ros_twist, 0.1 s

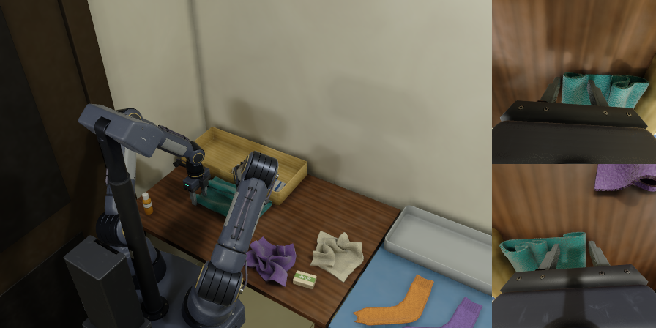R 473 -4 19, 0 0 -100, -100 0 0, 56. L 474 231 18, 0 1 -100, 100 0 0, 53. Base. Camera -607 -828 1376, 62 47 -63, 57 -82 -5

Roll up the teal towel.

right_twist: {linear: {x: 0.000, y: 0.003, z: -0.002}, angular: {x: 0.00, y: 0.00, z: 0.00}}
right_gripper: {position: 0.046}
left_twist: {linear: {x: 0.000, y: 0.003, z: -0.003}, angular: {x: 0.00, y: 0.00, z: 0.00}}
left_gripper: {position: 0.046}
cmd_vel: {linear: {x: 0.000, y: 0.000}, angular: {z: 0.00}}
